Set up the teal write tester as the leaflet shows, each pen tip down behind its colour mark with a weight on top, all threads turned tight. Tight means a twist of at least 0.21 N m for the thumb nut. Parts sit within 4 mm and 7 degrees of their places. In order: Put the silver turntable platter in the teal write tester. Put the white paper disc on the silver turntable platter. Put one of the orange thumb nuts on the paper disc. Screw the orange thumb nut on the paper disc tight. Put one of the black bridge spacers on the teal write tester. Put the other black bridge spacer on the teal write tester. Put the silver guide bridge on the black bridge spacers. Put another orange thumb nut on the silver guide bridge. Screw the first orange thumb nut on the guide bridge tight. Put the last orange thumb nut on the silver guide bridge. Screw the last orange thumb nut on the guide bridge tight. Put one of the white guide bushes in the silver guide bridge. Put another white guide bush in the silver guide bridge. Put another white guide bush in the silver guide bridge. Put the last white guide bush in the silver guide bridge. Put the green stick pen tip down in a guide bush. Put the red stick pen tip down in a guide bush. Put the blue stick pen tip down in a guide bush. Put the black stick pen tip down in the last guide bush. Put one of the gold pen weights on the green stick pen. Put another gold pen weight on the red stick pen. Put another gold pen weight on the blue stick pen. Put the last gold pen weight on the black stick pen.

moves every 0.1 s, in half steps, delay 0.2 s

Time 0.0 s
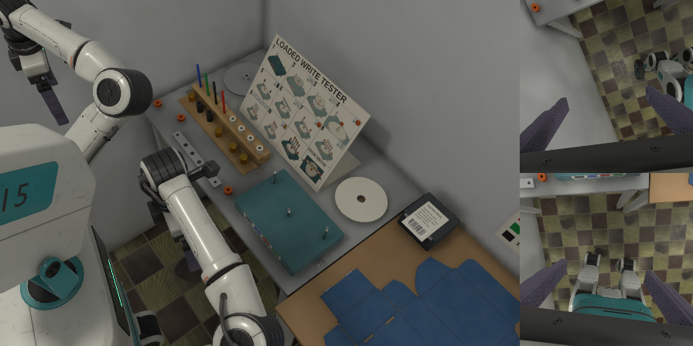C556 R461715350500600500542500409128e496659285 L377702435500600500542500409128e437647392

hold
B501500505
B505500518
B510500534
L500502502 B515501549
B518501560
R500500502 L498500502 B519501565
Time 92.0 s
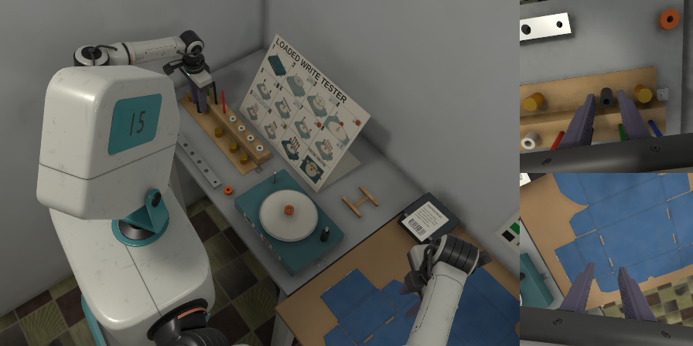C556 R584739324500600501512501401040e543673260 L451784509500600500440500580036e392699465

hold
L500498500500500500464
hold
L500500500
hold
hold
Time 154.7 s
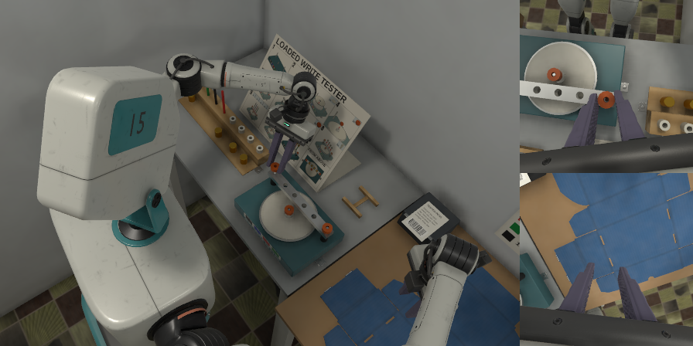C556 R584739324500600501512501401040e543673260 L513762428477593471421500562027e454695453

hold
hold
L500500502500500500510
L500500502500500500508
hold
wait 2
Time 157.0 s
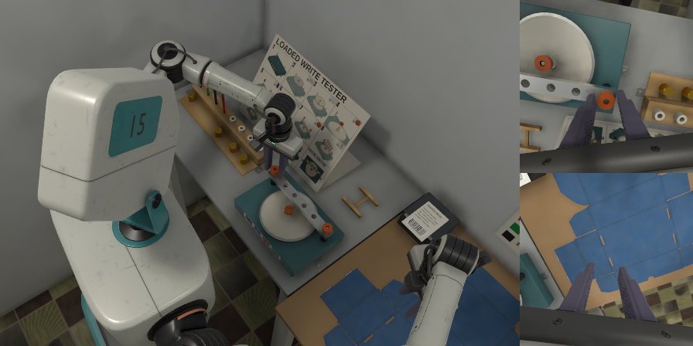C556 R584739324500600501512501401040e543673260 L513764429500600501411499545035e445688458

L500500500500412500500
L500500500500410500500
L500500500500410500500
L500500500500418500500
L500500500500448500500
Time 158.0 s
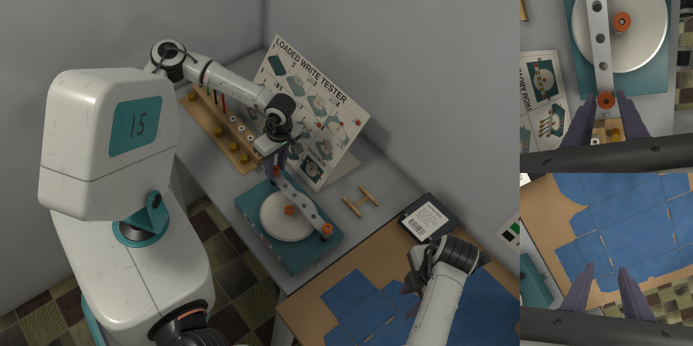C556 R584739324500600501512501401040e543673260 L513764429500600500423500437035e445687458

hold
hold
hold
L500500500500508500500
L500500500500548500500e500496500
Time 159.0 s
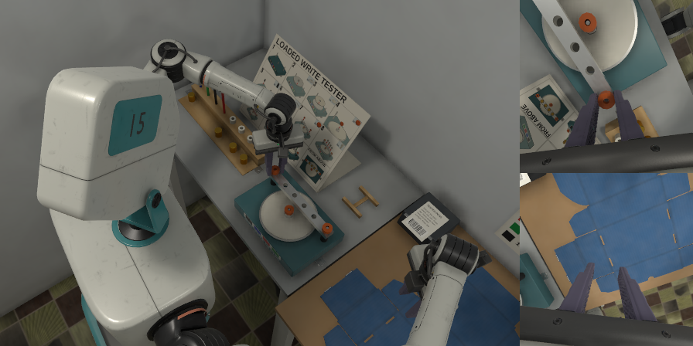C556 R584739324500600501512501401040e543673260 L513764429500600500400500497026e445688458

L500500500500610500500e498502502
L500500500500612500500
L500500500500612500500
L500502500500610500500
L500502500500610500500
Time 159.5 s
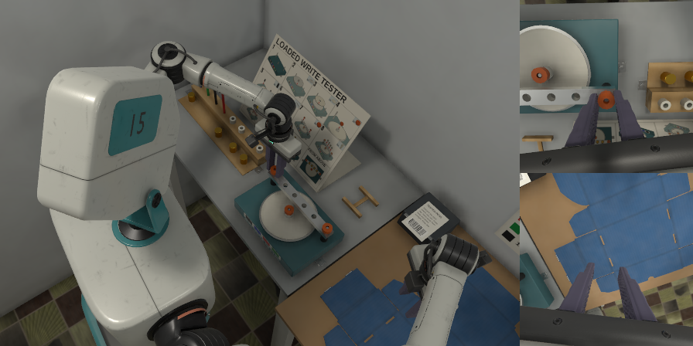C556 R584739324500600501512501401040e543673260 L513764429500600500447500585026e445690458

L500502500500610500500e500500500
L500502500500610500500
L500502500500610500500
L500502500500610500500
L500502500500612500500
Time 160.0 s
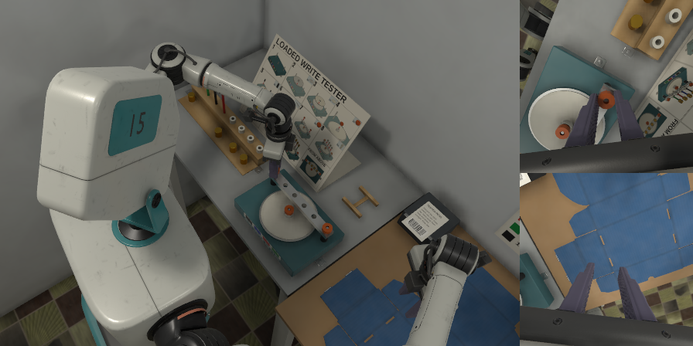C556 R584739324500600501512501401040e543673260 L513764429501600500546500589026e444691459

L500502500500612500500
L500502500500610500500e500500500
L500502500500610500500
L500502500500612500500
L500502500500612500500
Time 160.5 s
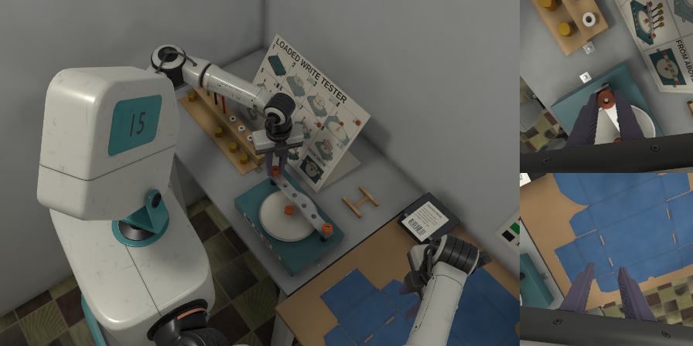C556 R584739324500600501512501401040e543673260 L513764429500600500600500504026e444692459

L500502500500610500500
L500502500500610500500
L500502500500610500500e500500500
L500502500500610500500
L500502500500604500500
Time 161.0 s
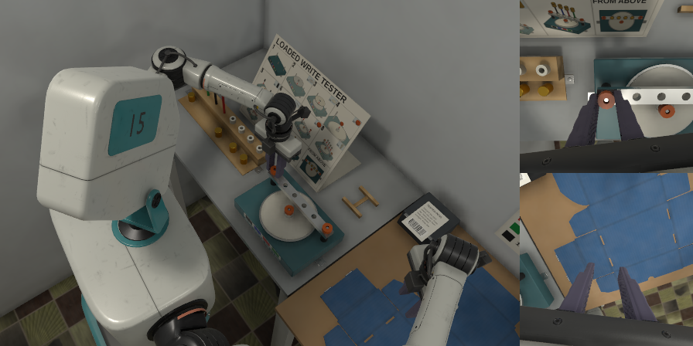C556 R584739324500600501512501401040e543673260 L513765429500600500554500416026e445693459

L500502500500566500500
hold
hold
hold
L500502500500500500510
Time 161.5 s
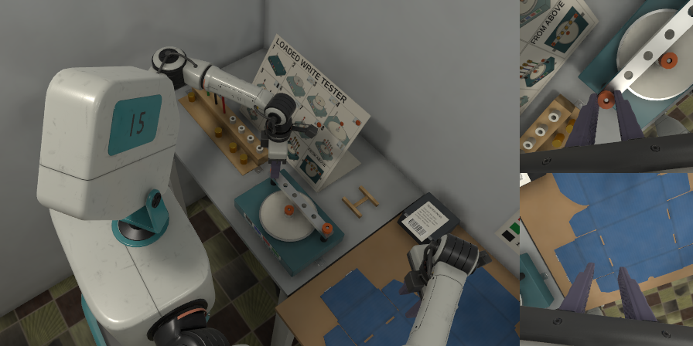C556 R584739324500600501512501401040e543673260 L513765429500600500497500400026e445693459

L500502500500500500509
hold
hold
L500498500500474500500
L500498500500430500500
L502500500500400500500e496492501
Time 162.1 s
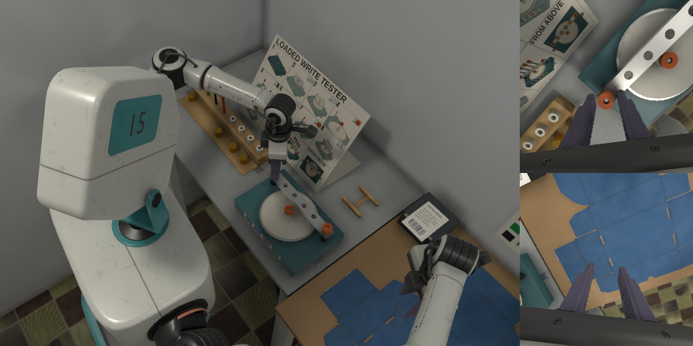C556 R584739324500600501512501401040e543673260 L513765429499600500504500400035e445694459

L500500500500392500500
L500498500500390500500
L500498500500390500500
L500500500500390500500
L500500500500390500500
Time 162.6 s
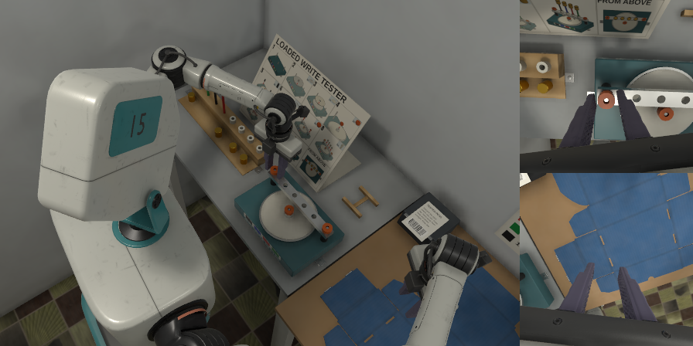C556 R584739324500600501512501401040e543673260 L513765429500600500586500449035e445692459

L500500500500390500500e500494500
L500500500500390500500
L500502500500390500500
L500502500500390500500
L500500500500390500500e498488500
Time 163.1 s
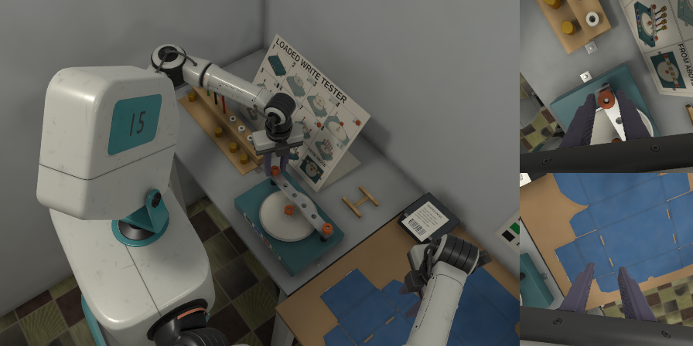C556 R583739324500600501512501401040e543672260 L513765429500600500588500548035e445692459

L500500500500390500500
L500500500500390500500
L500500500500390500500
L500500500502390500500
L500500500502390500500
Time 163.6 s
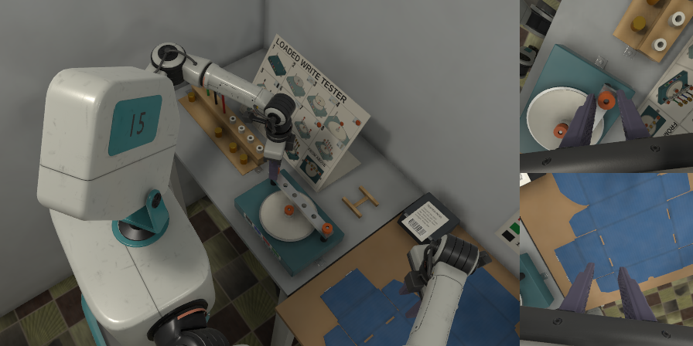C556 R584739324500600501512501401040e543673260 L513765429500600500503500600035e445690459

L500500500500390500500
L500500500500388500500e498490500
L500500500500388500500
L500498500500390500500
L500498500500390500500
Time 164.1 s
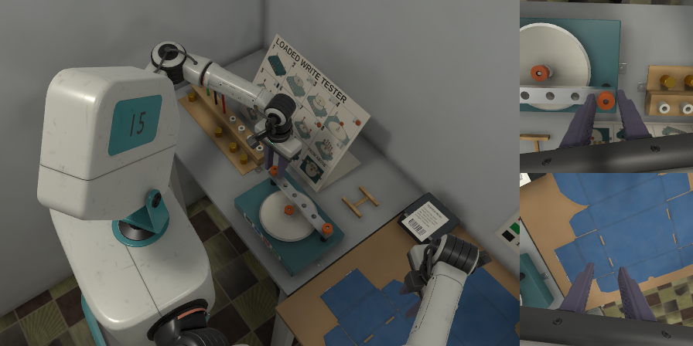C556 R584739324500600501512501401040e543673260 L513765429500600500415500552035e445689458

L500500500500390500500
L500500500500390500500
L500500500500390500500e503486497
L500500500500416500500
L500500500500460500500
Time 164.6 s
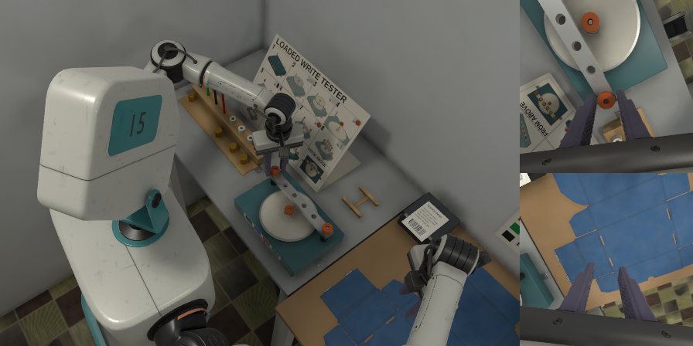C556 R584739324500600501512501401040e543673260 L513765429500600500412500453035e445687458

hold
hold
L500500500500500500465
hold
hold
hold
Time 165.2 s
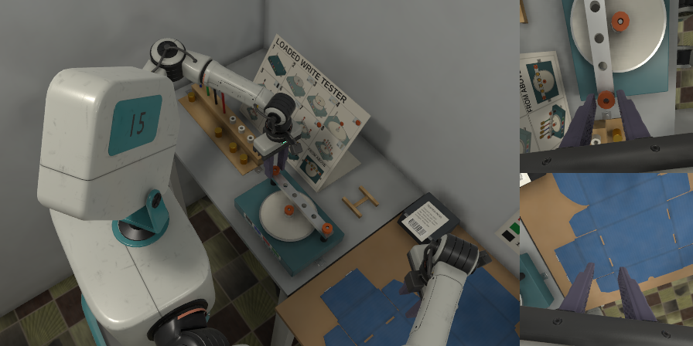C556 R584739324500600501512501401040e543673260 L513765429500600500422500438035e445686458

hold
hold
L500500500500526500500
L500500500500570500500
L500500500500600500500
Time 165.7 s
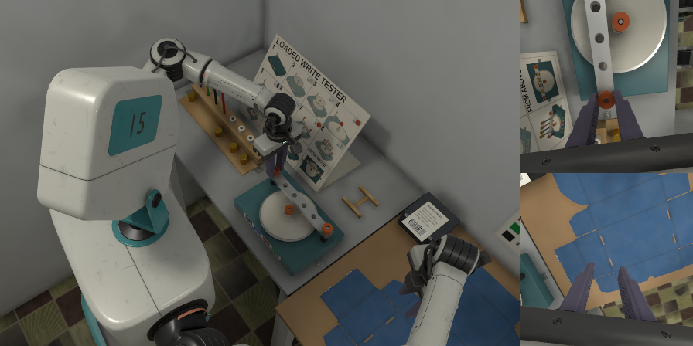C556 R584739324500600501512501401040e543673260 L513765429500600500417500444025e445686458

L500500500500608500500
L500500500500610500500
L500500500500610500500
L500500500500610500500
L500500500500610500500e500500500
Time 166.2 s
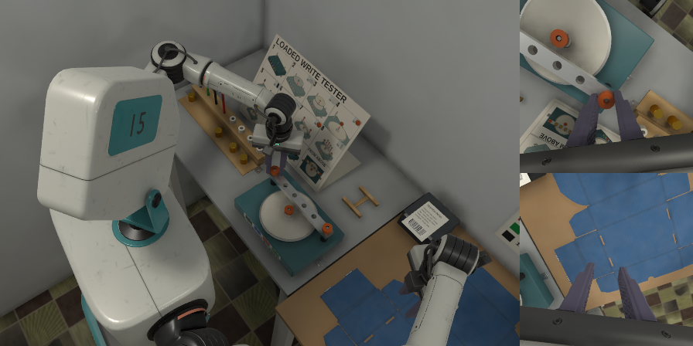C556 R584739324500600501512501401040e543673260 L513765429500600500408500539025e445689458

L500502500500612500500
L498502500500612500500
L498502500500610500500
L498502500500610500500
L498502500500610500500
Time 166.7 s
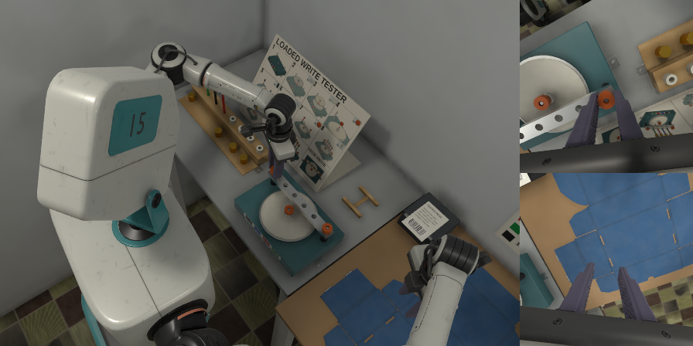C556 R584739324500600501512501401040e543673260 L513765429500600500487500599025e445690459

L500502500500612500500e500500500
L500502500500612500500
L500502500500610500500
L500502500500610500500
L500502500500610500500
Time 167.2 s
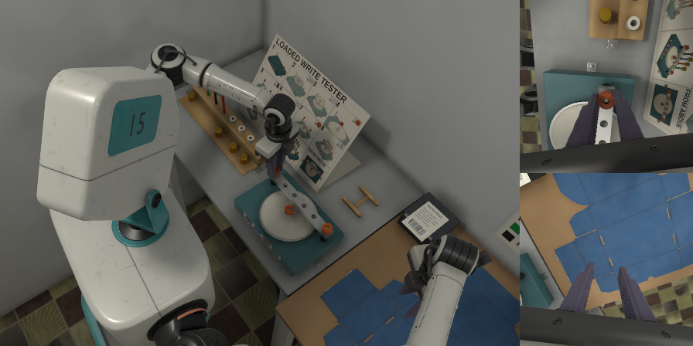C556 R584739324500600501512501401040e543673260 L513765429501600500579499561025e444691459

L500502500500610500500
L500502500500612500500e500498500
L500502500500612500500
L500502500500610500500
L500502500500610500500
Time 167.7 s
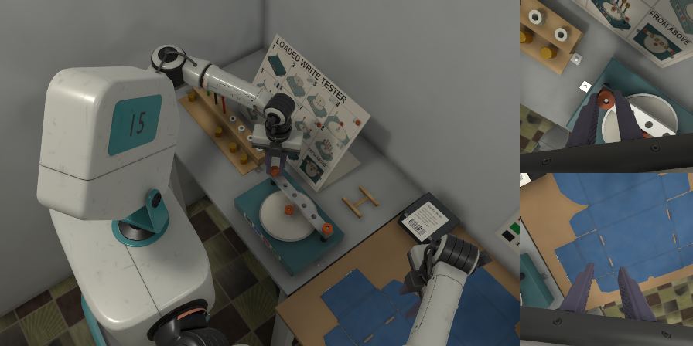C556 R584739324500600501512501401040e543672260 L513765429500600500592500462025e444692459

L500502500500610500500
L500502500500610500500
L500502500500612500500
L500502500500586500500
L500502500500542500500
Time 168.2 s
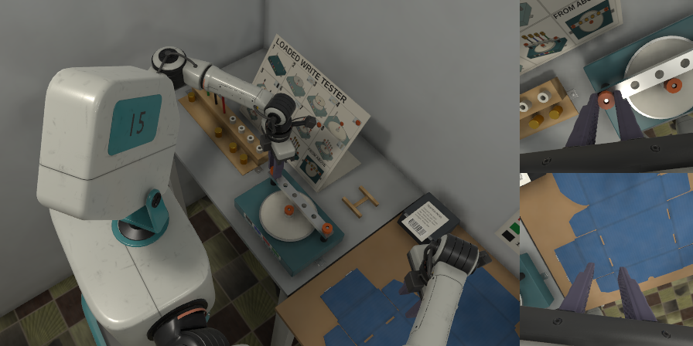C556 R584739324500600501512501401040e543672260 L513765429500600500513500401025e445694459

hold
hold
L500502500500498500510
hold
hold
L500500500
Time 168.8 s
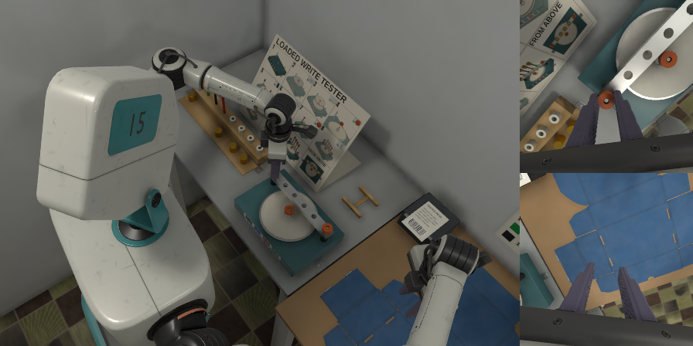C556 R584739324500600501512501401040e543672260 L513765429500600500495500400025e445694459

L500498500500492500500e502490498
L500498500500454500500
L502500500500412500500
L500502500500392500500
L500500500500390500500
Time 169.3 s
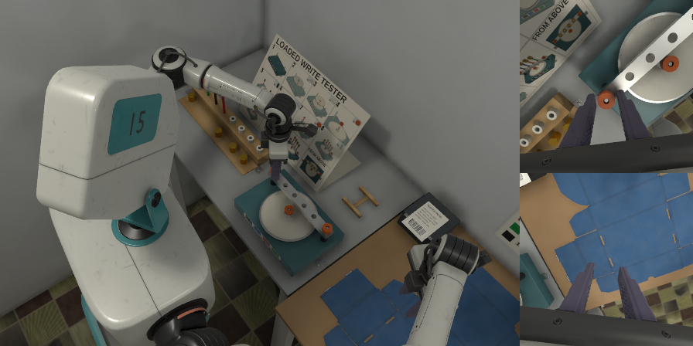C556 R584739324500600501512501401040e543672260 L513765429500600500519500402035e445693459

L500500500500390500500
L500500500500390500500e496492501
L500500500500390500500
L500498500500388500500
L500498500500388500500
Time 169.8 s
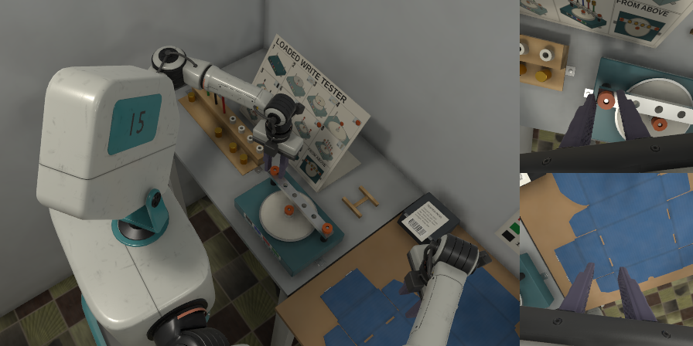C556 R584739324500600501512501401040e543673260 L513765429500600500594500466035e444692459

L500500500500390500500
L500500500500390500500e502492498
L500502500500390500500
L500500500500390498500
L500500500500390500500
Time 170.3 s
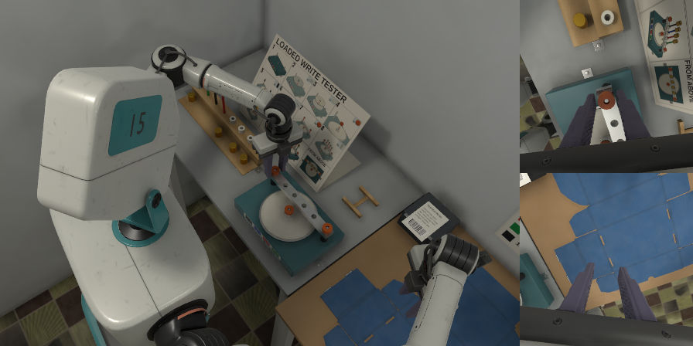C556 R584739324500600501512501401040e543672260 L513765429500600500576500565035e445691459

L500500500500388500500
L500500500500388500500e498492500
L500500500500390500500
L500498500500390500500
L500500500500390500500
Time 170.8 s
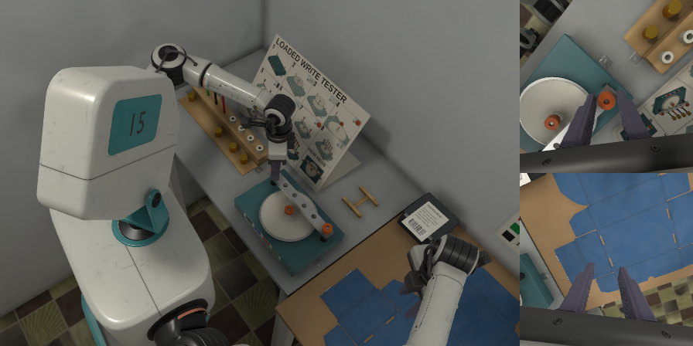C556 R584739324500600501512501401040e543673260 L513765429500600500482500598035e445690459

L500500500500390500500
L500500500500390500500e505490497
L500500500500388500500
L500500500500388500500
L500500500500390500500
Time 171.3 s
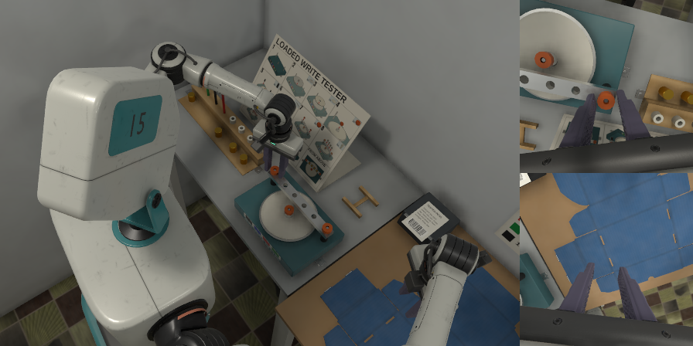C556 R584739324500600501512501401040e543672260 L513765429500600500406500534035e445688458

L500500500500390500500
L500500500500398500500
L500500500500436502500e503490497
L500500500500476502500
hold
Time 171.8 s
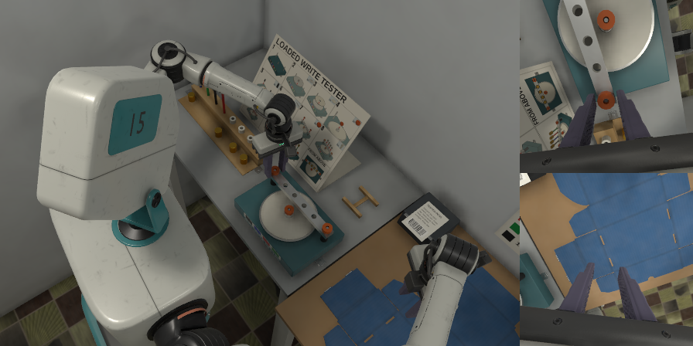C556 R584739324500600501512501401040e543673260 L513765429500600500419500441035e445687458

L500500500500502500465
hold
hold
hold
hold
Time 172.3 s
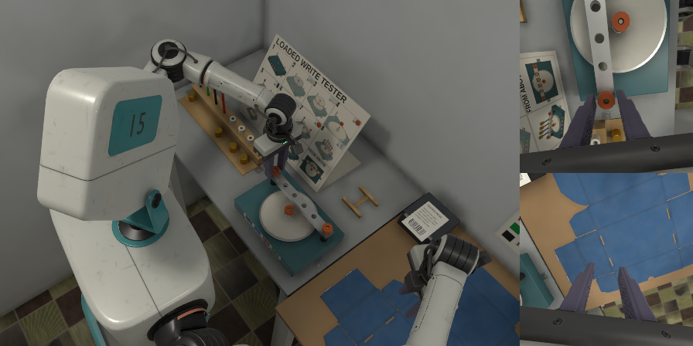C556 R584739324500600501512501401040e543673260 L513765429499600500422499438035e445687458

hold
L500500500500506500500
L500500500500546500500
L500500500500588500500
L500500500500606500500
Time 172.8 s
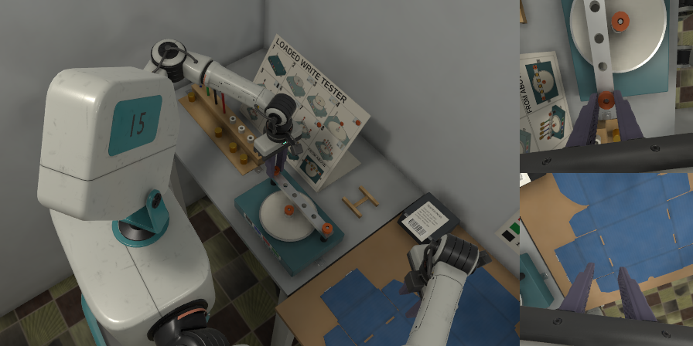C556 R584739324500600501512501401040e543673260 L513765429499600500418499443025e445687458

L500500500500610500500
L500500500500610500500
L500500500500610500500
L500500500500612500500e498500502
L500500500500612500500
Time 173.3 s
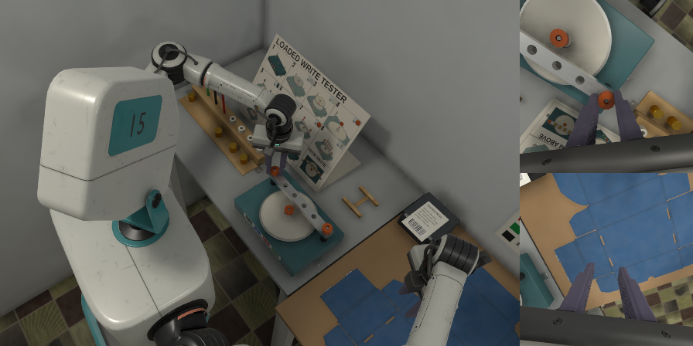C556 R584739324500600501512501401040e543673260 L513765429499600500408499538025e445690458

L500500500500610500500
L500500500500610500500
L500500500500610500500
L500500500500610500500
L500500500500612500500e500500500
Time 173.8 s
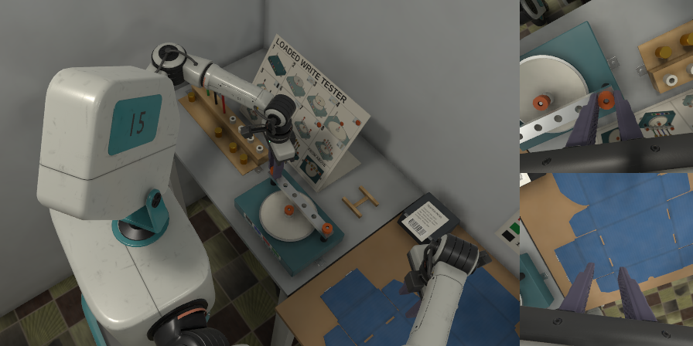C556 R584739324500600501512501401040e543673260 L513765429500600501487499599025e445691459

L500500500500612500500
L500500500500610500500
L500500500500610500500
L500500500500610500500
L500500500500610500500
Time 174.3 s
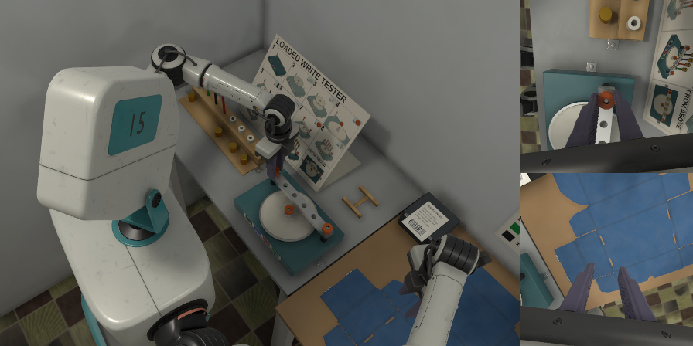C556 R584739324500600501512501401040e543673260 L513765429501600500579499561025e444692459

L500500500500612500500e500500500
L500500500500612500500
L500500500500610500500
L500500500500610500500
L500500500500610500500
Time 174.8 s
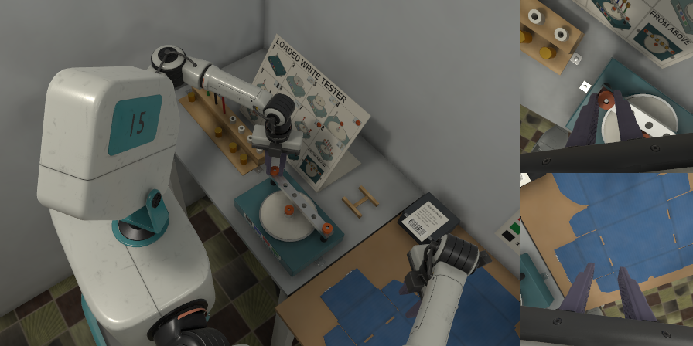C556 R584739324500600501512501401040e543673260 L513765429501600500593499462025e444693459

L500500500500610500500e502496498
L500500500500612500500
L500500500500604500500
L500500500500564500500
L500500500500522500500
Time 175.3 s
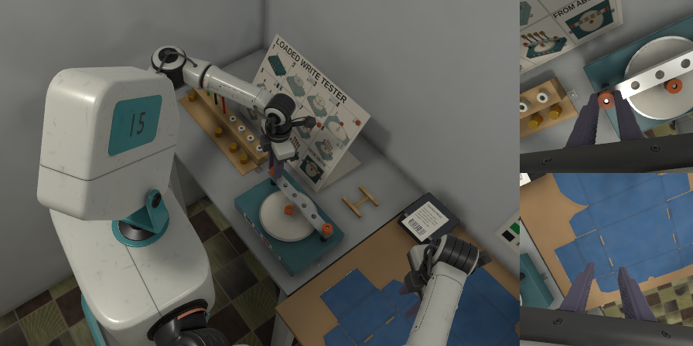C556 R584739324500600501512501401040e543673260 L513765429500600499515499401025e444693459

L500500500500504500500
hold
L500500500500500500510
hold
hold
hold
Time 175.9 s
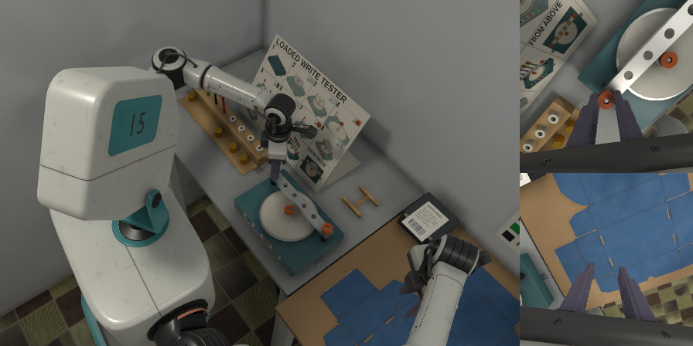C556 R584739324500600501512501401040e543673260 L513765429500600499496499400025e445694459

hold
hold
L500500500500492500500
L500500500500456500500
L500500500500418500500
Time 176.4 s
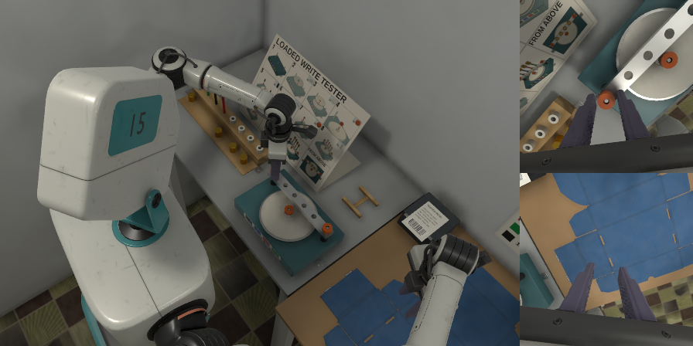C556 R584739324500600501512501401040e543673260 L513765429500600499498499400035e445694459

L500500500500400500500
L500500500500396500500e502492498
L500500500500396500500
L500500500500396500500
L500500500500396500500
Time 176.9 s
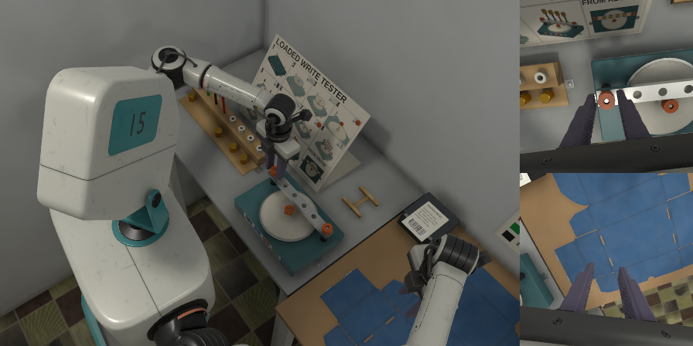C556 R584739324500600501512501401040e543673260 L513765429500600500576500435035e444693459

L500500500500396500500
L500500500500396500500
L500500500500396500500e502492498
L500500500500396500500
L500500500500396500500
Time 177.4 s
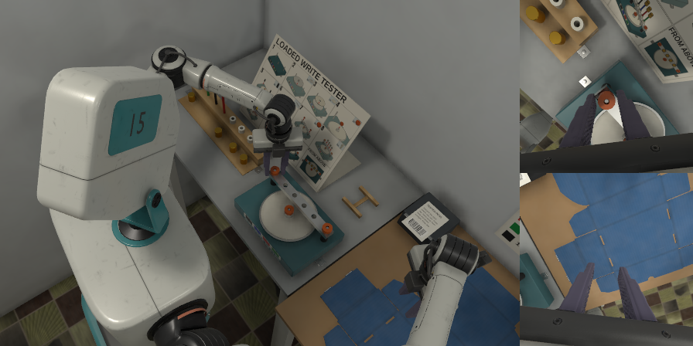C556 R584739324500600501512501401040e543672260 L513765429500600500596500527035e445692459

L500500500500396500500
L500500500500396500500
L500500500500396498500e498490500
L500500500500404500500
L500498500500440500500
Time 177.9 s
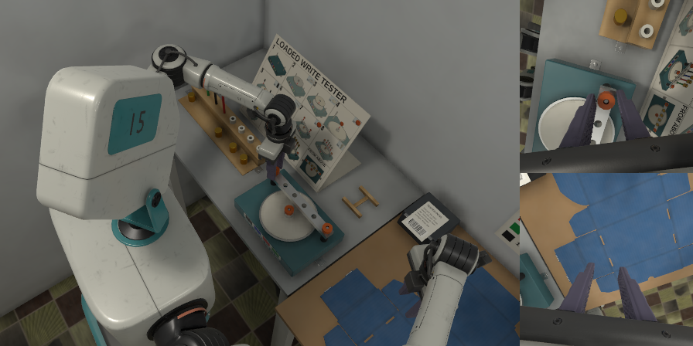C556 R584739324500600501512501401040e543673260 L513765429500600500530500595035e445691459

hold
L500500500
L500500500500500500465
hold
hold
hold
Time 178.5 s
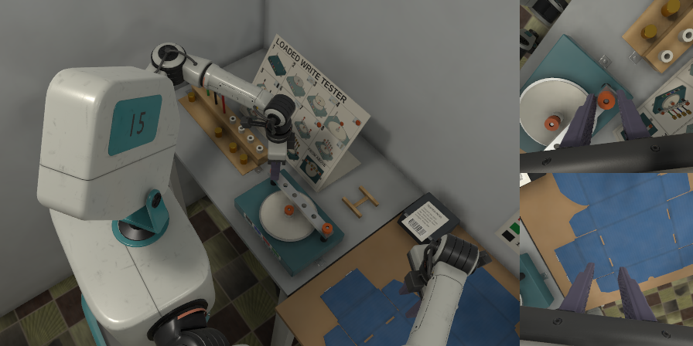C556 R584739324500600501512501401040e543673260 L513765429500600500504500600035e445690459

hold
hold
L500502500500508500500
L500502500500546500500
L500502500500586500500
L500502500500604500500
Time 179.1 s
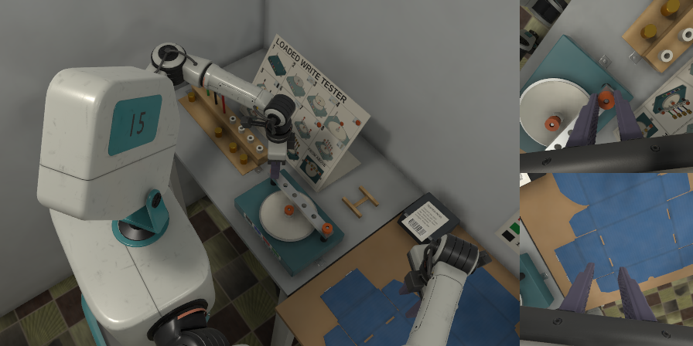C556 R584739324500600501512501401040e543673260 L513765429500600500511500599025e445691459

L500502500500608500500
L500502500500608500500
L500502500500608500500e500500500
L500502500500608500500
L500502500500608500500
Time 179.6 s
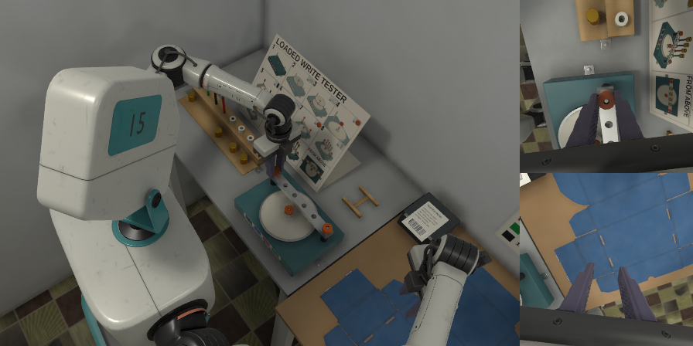C556 R584739324500600501512501401040e543673260 L513765429500600500589500546025e444692459

L500502500500610500500
L500502500500610500500
L500502500500608500500
L500502500500608500500e500500500
L500502500500608500500
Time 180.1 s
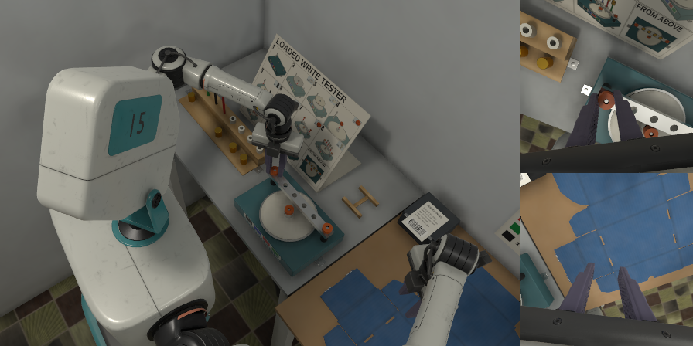C556 R584739324500600501512501401040e543673260 L513765429500600500586500448025e444693459

L500502500500602500500
L500502500500566500500
L498502500500528500500
hold
hold
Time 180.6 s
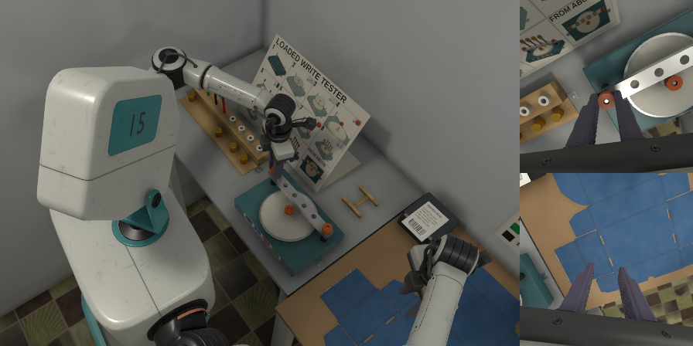C556 R584739324500600501512501401040e543673260 L513765429500600500526500404025e445694459

L498502500500506500517
hold
hold
hold
hold
L502498500500500500500
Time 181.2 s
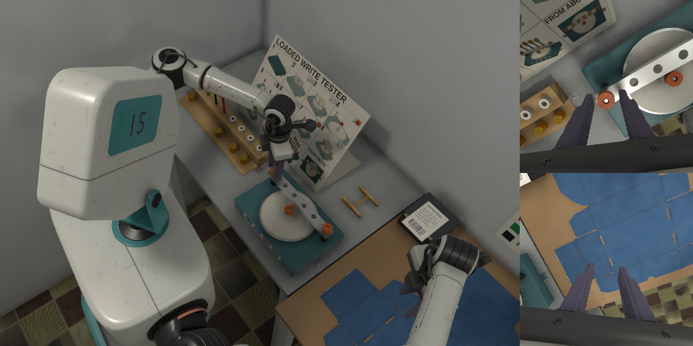C556 R584739324500600501512501401040e543673260 L513766429500600500524500403042e444694459

hold
hold
hold
L500490500
L500476502
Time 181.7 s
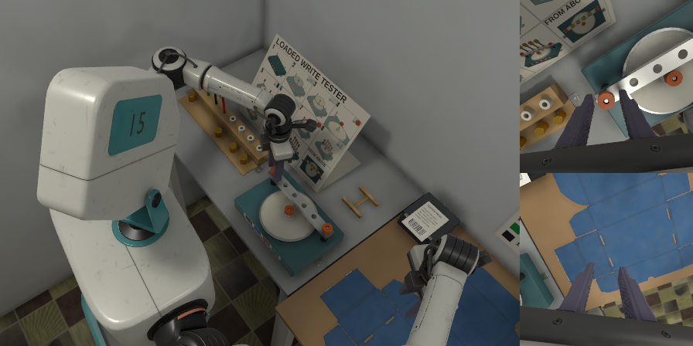C556 R584739324500600501512501401040e543673260 L513765429500600500523500403042e445694459

L499454506500498500500
L494440517500496500497
L482454551500494500500
L471484584500490500500e450490519
L466514595500488500500
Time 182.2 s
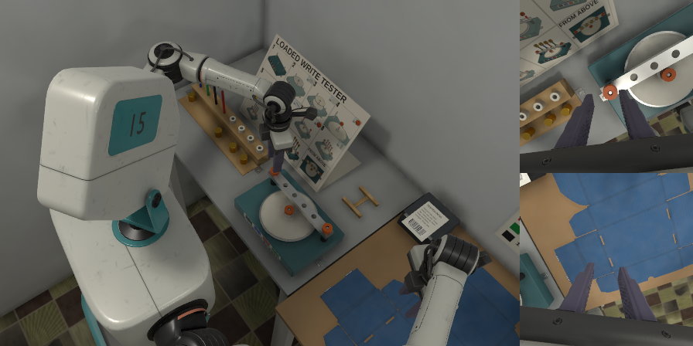C556 R584739324500600501512501401040e543673260 L511754434500600500526500403042e441689460

L469536591500488500496
L474556576500490500500
L478566561500492502500
L486556542502494500500
L492536525502496500500
